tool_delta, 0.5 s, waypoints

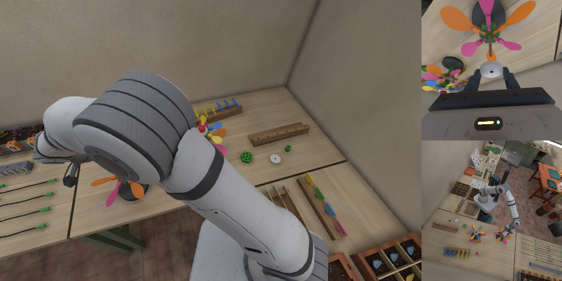R -345 553 348, 9 88 46, -98 0 20, 50. Base. Head 11 53. Camera 801, 0 80 60, 100 0 0

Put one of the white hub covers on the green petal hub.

R551502480503500505492 B500500500
